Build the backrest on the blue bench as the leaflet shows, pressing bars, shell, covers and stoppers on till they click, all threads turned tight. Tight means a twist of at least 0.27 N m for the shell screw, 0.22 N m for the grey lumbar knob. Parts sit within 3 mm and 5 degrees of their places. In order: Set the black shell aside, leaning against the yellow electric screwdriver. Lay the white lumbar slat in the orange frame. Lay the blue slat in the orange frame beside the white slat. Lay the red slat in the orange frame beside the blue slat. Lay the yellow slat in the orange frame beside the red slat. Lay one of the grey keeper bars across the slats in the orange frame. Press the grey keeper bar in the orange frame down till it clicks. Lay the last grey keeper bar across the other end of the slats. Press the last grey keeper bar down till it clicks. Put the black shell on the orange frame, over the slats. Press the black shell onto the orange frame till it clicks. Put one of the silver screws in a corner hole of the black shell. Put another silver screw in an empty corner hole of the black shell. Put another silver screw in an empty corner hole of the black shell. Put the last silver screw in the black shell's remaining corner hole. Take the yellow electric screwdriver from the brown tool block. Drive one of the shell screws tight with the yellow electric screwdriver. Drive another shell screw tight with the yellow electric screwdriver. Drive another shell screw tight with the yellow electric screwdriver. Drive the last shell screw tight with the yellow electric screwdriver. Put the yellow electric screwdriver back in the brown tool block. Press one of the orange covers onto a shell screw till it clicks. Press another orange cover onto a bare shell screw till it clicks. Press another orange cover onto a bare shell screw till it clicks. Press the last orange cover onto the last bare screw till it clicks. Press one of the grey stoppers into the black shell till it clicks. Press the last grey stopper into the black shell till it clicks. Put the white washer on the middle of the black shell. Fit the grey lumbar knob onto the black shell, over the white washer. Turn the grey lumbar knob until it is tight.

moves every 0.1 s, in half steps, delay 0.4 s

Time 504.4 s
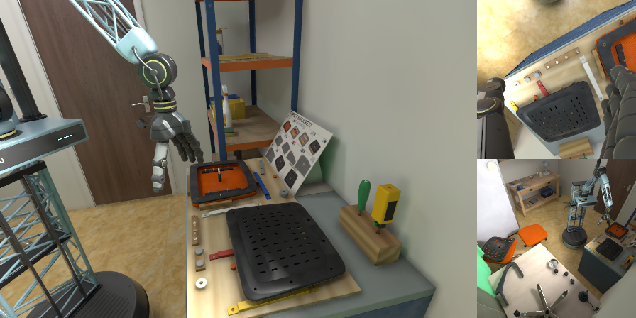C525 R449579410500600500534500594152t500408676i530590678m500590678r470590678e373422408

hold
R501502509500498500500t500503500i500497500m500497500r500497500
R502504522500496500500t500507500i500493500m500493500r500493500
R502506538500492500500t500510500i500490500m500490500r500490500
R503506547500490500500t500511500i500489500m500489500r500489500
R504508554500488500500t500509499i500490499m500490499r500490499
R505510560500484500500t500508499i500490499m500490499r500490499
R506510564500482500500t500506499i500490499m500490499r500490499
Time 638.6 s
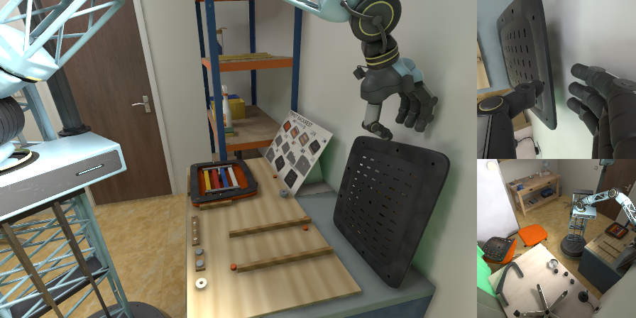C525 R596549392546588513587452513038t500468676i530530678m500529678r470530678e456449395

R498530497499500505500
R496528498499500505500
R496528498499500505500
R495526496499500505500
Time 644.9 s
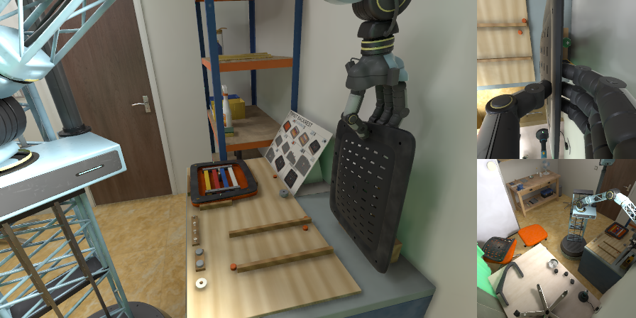C525 R578549391514599507598485511004t500483675i530510677m500510677r470510676e457448385

R405480536498534501500
R407480539499532503500
R410480544499532503500
R416484555501532502500
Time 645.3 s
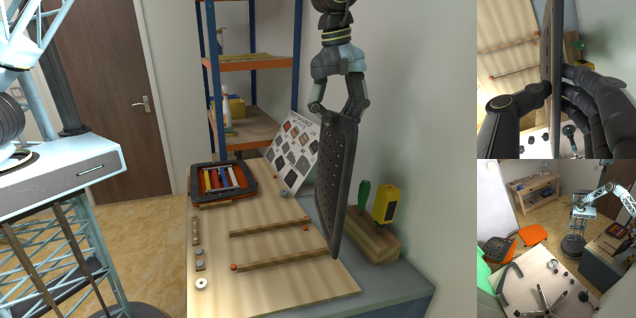C525 R560544397516599504598485488004t500483675i530510677m500510676r470510677e441433391

R422486565501532502500
R428488575499530503500
R434490577498530501500
R436490580498530501500
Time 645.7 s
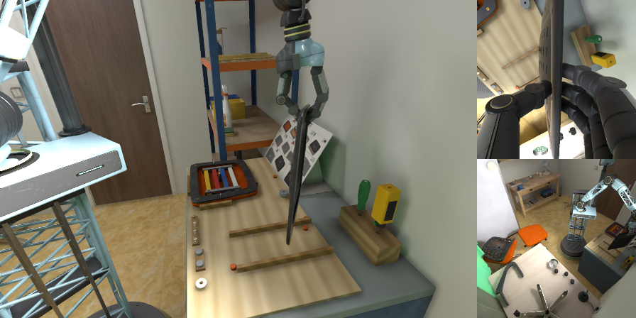C525 R539540407516599500592485463004t500483675i530510677m500510676r470510677e426422397

R435490578500530500500e456492540
R436488580501530502500
R436490580501530502500
R435490578499528503500e471492515
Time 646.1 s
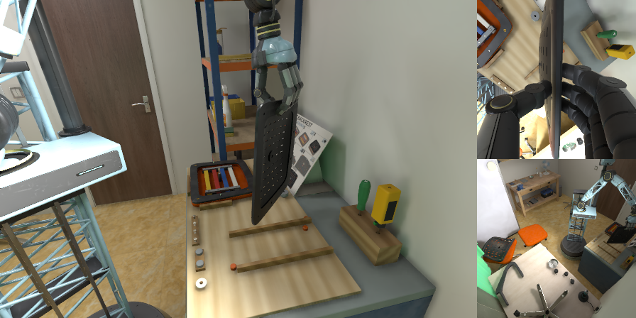C525 R525538422516599496581485444004t500483675i530510677m500510676r470510677e414417404

R435492578498528501500e479492501
R437490577500530500500e488492491
R437490577501530502500e488496495
R438490579501530502500e492498502
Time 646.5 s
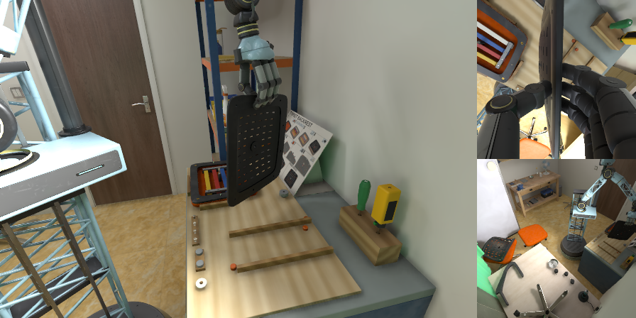C525 R513536438515599494567485428004t500483675i530510677m500510676r470510677e405416411

R440494582501530502500e500502507
R446494586500526500500e504504511
R452494587501520502500e509510518
R456496591501516502500e513514522
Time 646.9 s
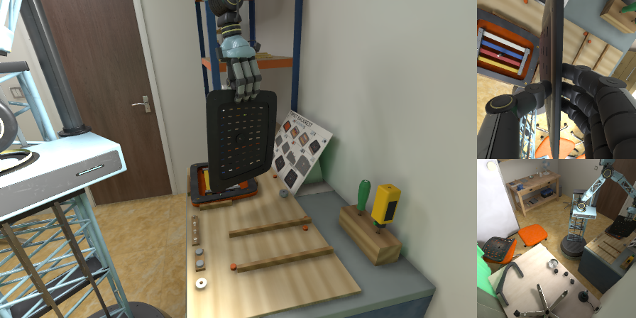C525 R502535452513599491553485417004t500483675i530510677m500510676r470510677e401414411

R460498593503516501500e514518531
R463498594502516499500e516520535
R464498596500514500500e520524537
R464498596501514502500e524526537
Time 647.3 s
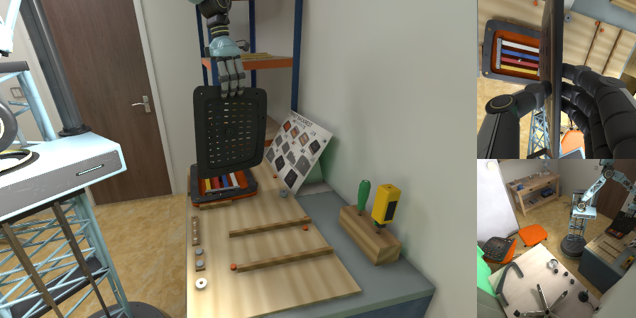C525 R491534470511599488537485408004t500483675i530510677m500510676r470510677e401415413

R463500594501516502500e517528544
R465498593503516501500e513530546
R463498594502514499500e511534549
R465502593502514499500
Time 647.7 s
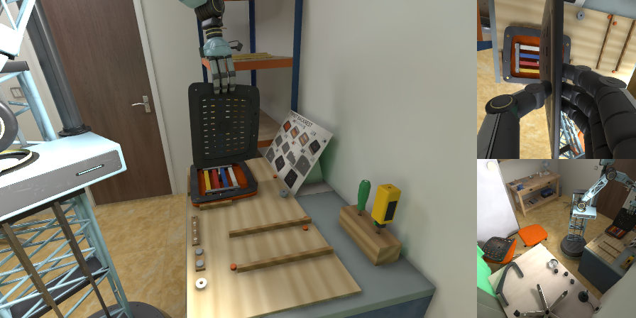C525 R484534489510599487527485405004t500483675i530510677m500510676r470510677e405419420

R466510592500516500500
R471516580503512501500
R479522559505506501500
R487526540507500500500
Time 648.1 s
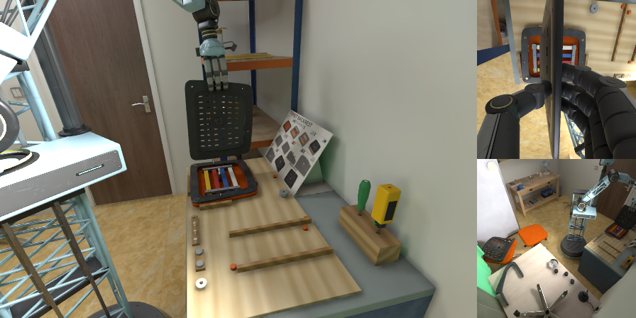C525 R477534509509599487516485402004t500483675i530510677m500510676r470510677e408425429

R489530532507500500500
R488534535507500500500
R490536534
R494524522504498500500
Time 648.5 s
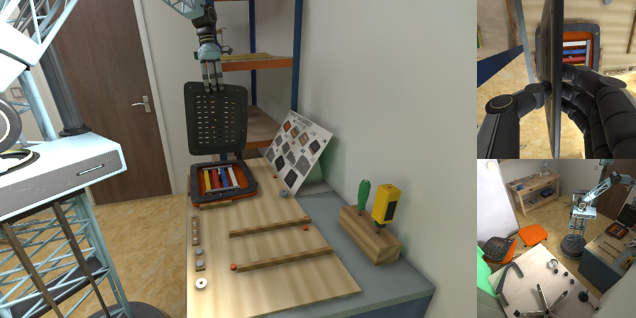C525 R471539526507599487508487401004t500483675i530510677m500510676r470510677e409433440

R498508508
Rt500531483i500487495
R499496498
hold
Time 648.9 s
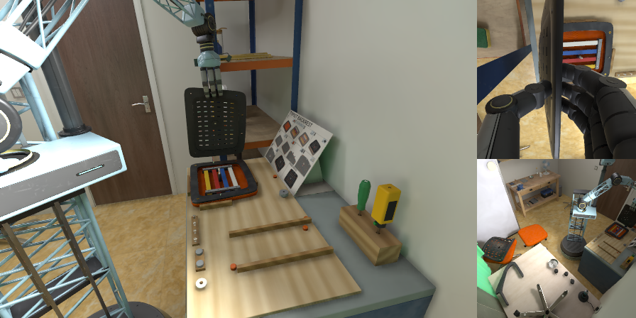C525 R469546533507599491508490401004t500483675i530510677m500510676r470510677e410437445

hold
R500510500501500502500
R500524500504500502500
R503532486507498503500
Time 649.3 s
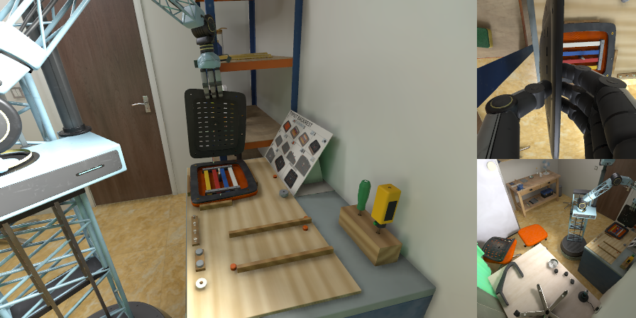C525 R469547534507599491509491401004t500483675i530510677m500510676r470510677e410438445

R505526465511498503500
R508516435520500502500
R509514418525500504500
R511514409530500503500
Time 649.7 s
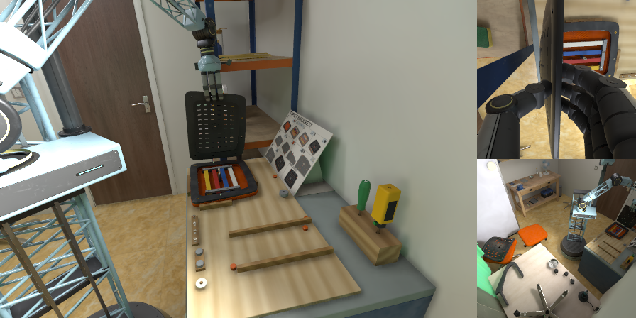C525 R469551534506600493509492401004t500483675i530510677m500510676r470510677e411439446

R510518411531500505500
R511520412531500505500
R509524413531500505500e514466415
R509530418531500505500e516476425
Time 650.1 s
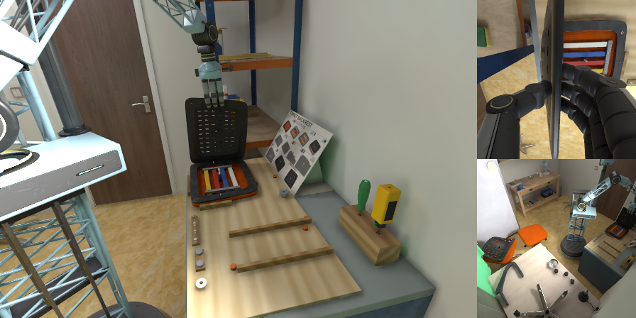C525 R471555524505600504510503401004t500483675i530510677m500510676r470510677e412431435

R508532423528500504500e524484430
R510532427525500504500e533494434
R509534429524500505500e538500435
R508536435521500504500e547508437
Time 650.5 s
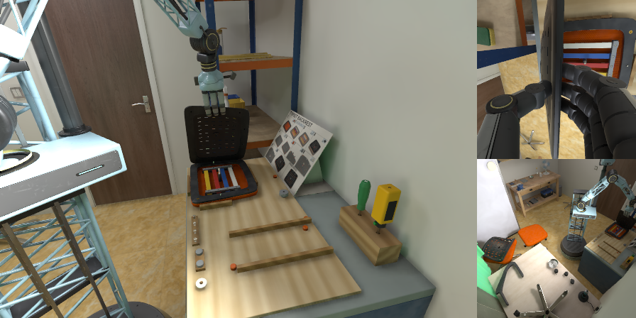C525 R473560505503596527509527404004t500483675i530510677m500510676r470510677e414422416

R507538442518500503500e553514436
R507536445518500503500e556520434
R506536448516500504500e559526427
R504538449516500504500e565534422
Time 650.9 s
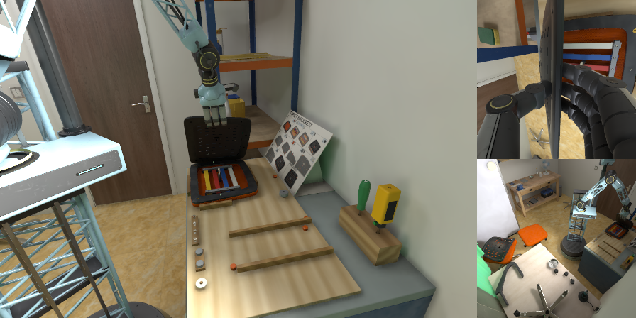C525 R474566493502591541509541409004t500483675i530510677m500510676r470510677e419420403

R505540450518500503500e571542416
R506548448515500502500e574550414
R507558445514500503500e574558417
R505560450513500502500e572568418
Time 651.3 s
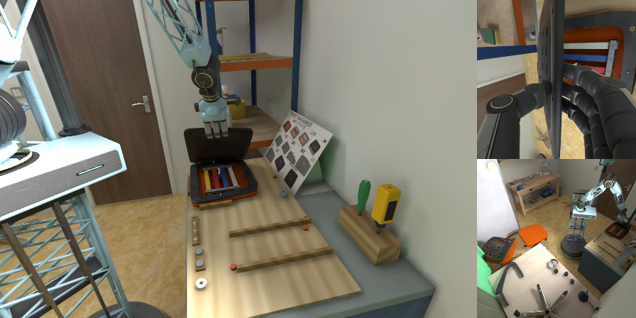C525 R475575480501585553508553415004t500483675i530511677m500511677r470510677e430424390

R506556459511500503500t500530484i500485494r500484493e567572413
R503552466508500502500e563578411
R504554467508500502500e561584410
R503556470505502501500e555590412
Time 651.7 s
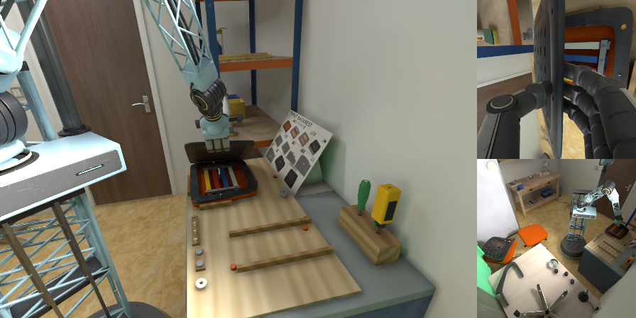C525 R476584471500580560507560420004t500484674i530511677m500511677r470511677e444433373

R502558473505502501500e549594418
R501558474505500501500t500528485i500482492m500486494r500482492e542596422
R500556477505500501500e535592430
R501540483e522564454
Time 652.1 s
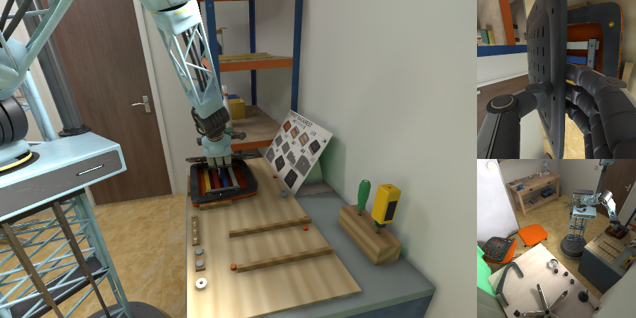C525 R477597463499575566506566425005t500484674i530513678m500512677r470511677e457449355

Re507526484
Ri500480491m500484493r500481491
hold
hold
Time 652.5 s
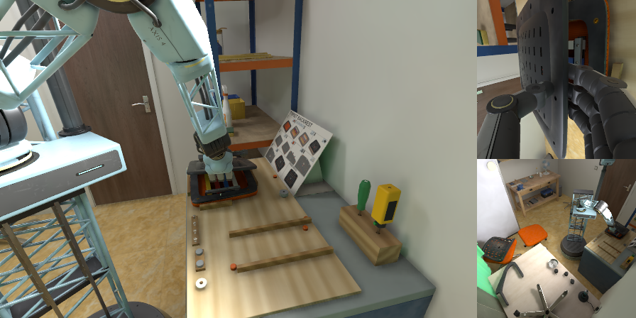C525 R477608459498572569504569428005t500485674i530514679m500513678r470512678e465469338

R501512495500498500500
R502526492503498501500
R503534489503498501500
R500532488504498500500t500526486i500479490m500484492
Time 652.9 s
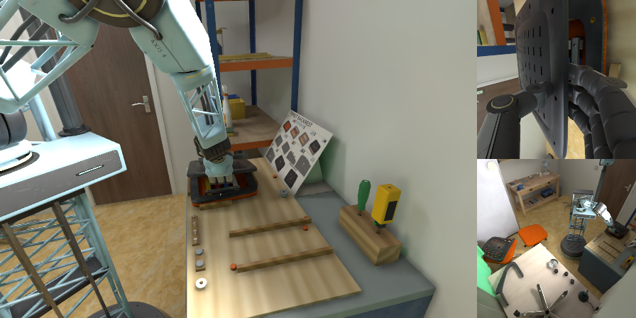C525 R477609458498572569504569428005t500485674i530514679m500514678r470512678e466473335

R499528494504496500500
R500524496505498501500
R501522497
R498522497503500501500
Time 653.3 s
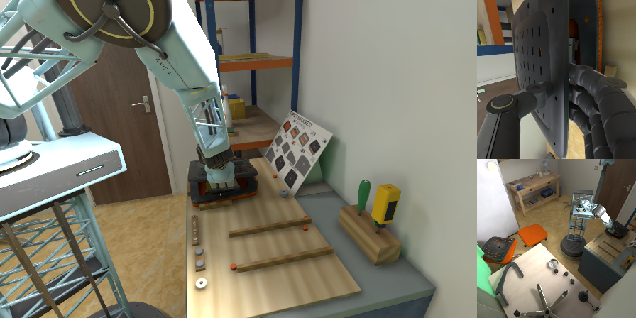C525 R477614457497570571504571430005t500485674i530515679m500514678r470512678e468478332

R498520497503498501500t500525488i500478490m500483492r500480490
R499522498503498501500
R502514499
hold
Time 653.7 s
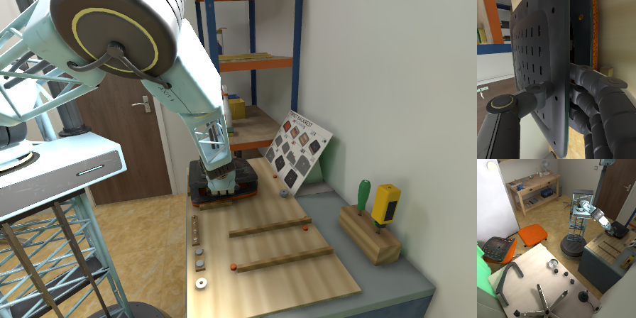C525 R477619456496567574504575434005t500486673i530515679m500514678r470512678e470487328

hold
Ri500477489
hold
R498500501500500500500t500513495i500488495m500491496r500489495
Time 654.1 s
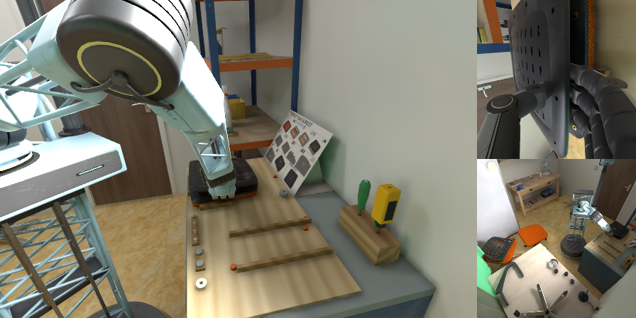C525 R477623456495564577504577436005t500486673i530515679m500514678r470513678e471493325

Rt500501500i500500501m500499500r500499500
Rt500499500i500501500m500501500r500501500
R500498500
R500498500497500499500t500499500i500500499m500500499r500500499
Rt500498500m500500499r500500499
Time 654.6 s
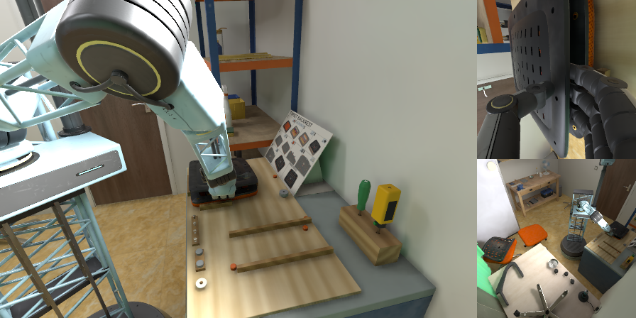C525 R477623456495564577504577436006t500485673i530515679m500514678r470513678e471494325

Rt500494500i500503499m500504499r500504499
Rt500489501i500507498m500507499r500508499
Rt500489502i500507498m500507499r500509499
Rt500494502i500505497m500505499r500507499
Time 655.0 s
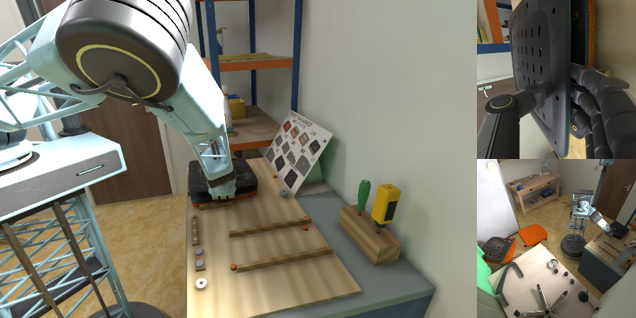C525 R477623456495564577504577436010t500484673i530518680m500517679r470516679e471494325

R500500496t500498501i500501498r500502500
R500504493t500501500r500499500
R501508490t500502500i500497499m500499499
R502510485m500498500
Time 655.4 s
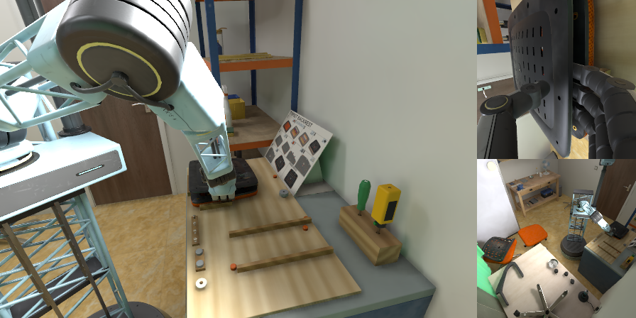C525 R477623456495564576504577436024t500476674i530524679m500523678r470522678e471493325

R503510482i500496499m500497500r500499500
R504510479t500500501i500496500m500497501
R503512482i500496500r500499500
R502512485i500498501m500497500
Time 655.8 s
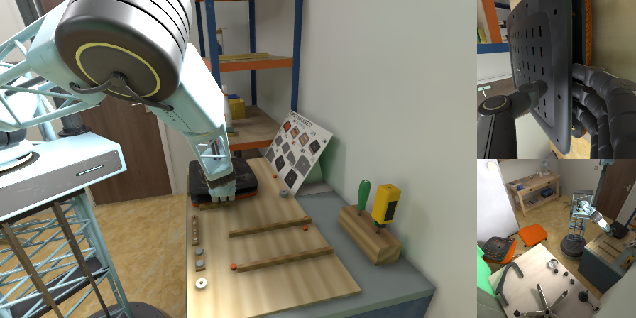C525 R477624455495564576504577436028t500474675i530527677m500526677r470524678e471494325

R501510486r500498500
R502508487i500500501r500499500
R503504486m500501500
R503500486
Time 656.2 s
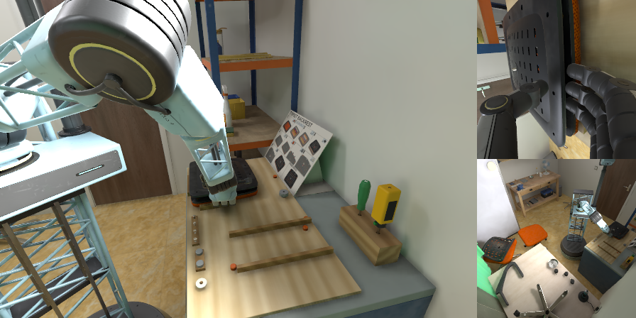C525 R478626452495564576504577436026t500475676i530523677m500524678r470524678e470494323

R502496487
hold
hold
hold
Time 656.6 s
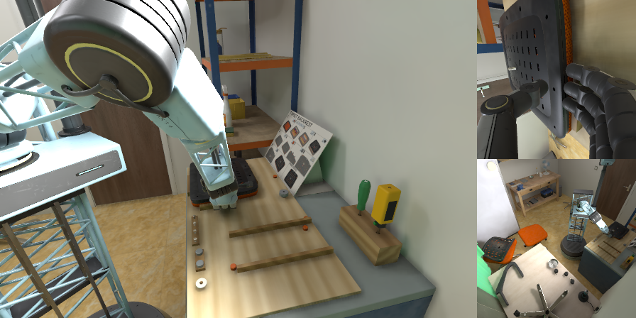C525 R479628449495564576504577436024t500475676i530522678m500522678r470522678e470494323

R500500500m500499500
R500496500t500502500i500498500m500498500r500499500
R501478509496498498500t500506500i500495500m500495500r500496500
R501458521491494493500m500495500
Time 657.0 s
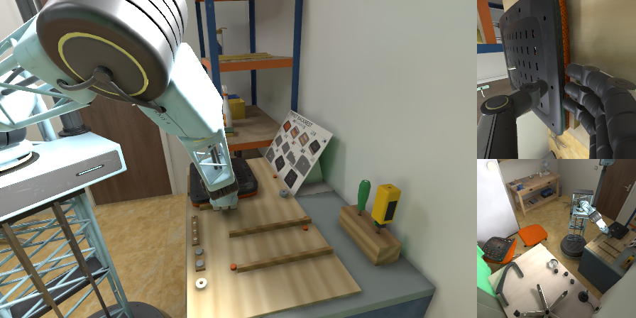C525 R479627447495564576504577436025t500475676i530522678m500523678r470522678e469493323

R501458541486486488500t500506500i500495500m500495500r500496500e501418581
R500472556481480483500t500506500i500495500m500495500r500496500e505418614
R504482561478478483500t500506500i500495500m500495500r500496500e502418636
R502486555478480483500t500506500i500495500m500495500r500496500e492420640
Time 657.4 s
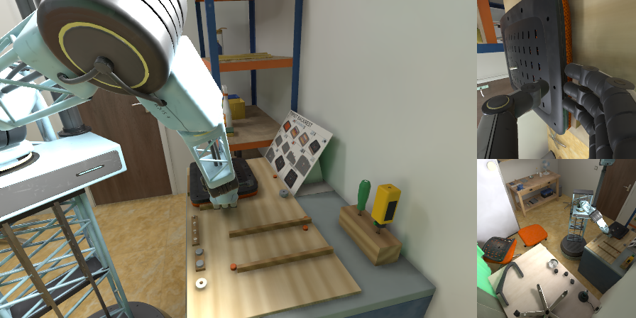C525 R479625448495565575505576435020t500478676i530520678m500520678r470520678e469491324

R502488546479480484500t500506500i500495500m500495500r500496500e484424637
R502490543480480486500t500506500i500495500m500495500r500496500e477432637
R504490542481480488500i500495500m500494500r500496500e470436637
R501492541481480488500i500496500r500495500e463444634
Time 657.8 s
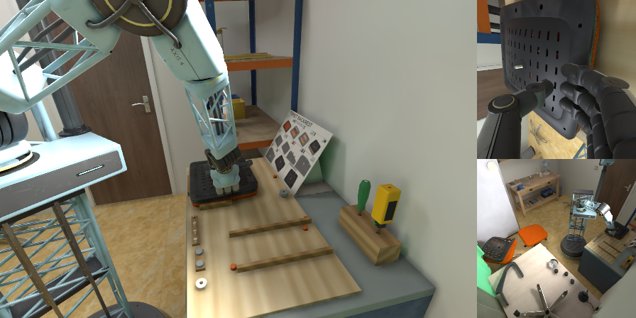C525 R480619458493575565522565427007t500484676i530514678m500515678r470516678e470475344

R502492538479480489500r500495500e457450628
R501492537480480491500t500503499r500501500
R502492538480482491500t500505498i500498499m500496498r500500499
R500492539480480491500e449472614
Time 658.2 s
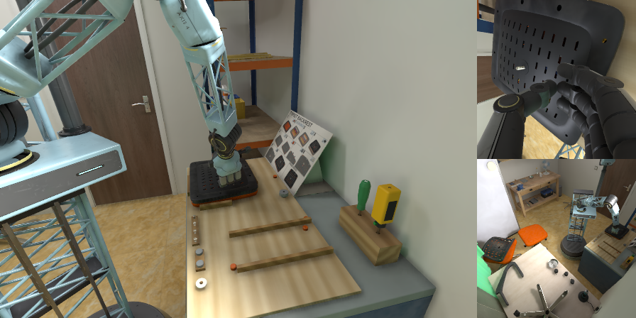C525 R481618466492584554538553424000t500489676i530509678m500510679r470511678e467461371

R501490544480478491500e450480607
R502492543480476491500e451488601
R502492546479476492500e452492599
R500490556477472493500e453502598
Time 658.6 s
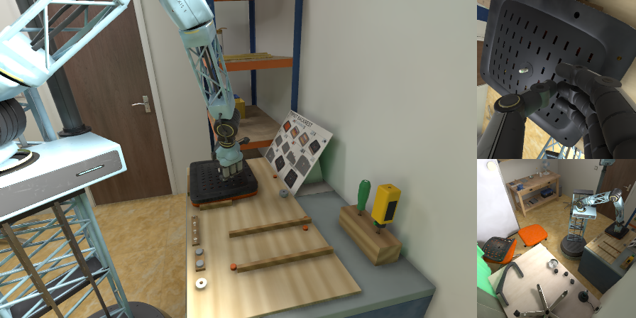C525 R481617474491590542551540424000t500490676i530506678m500509679r470510677e459453395

R503488568473466493500e454514599
R504488572474466495500e458522595
R503488568476472495500e463526583
R502492546485482498500t500503498e474520558
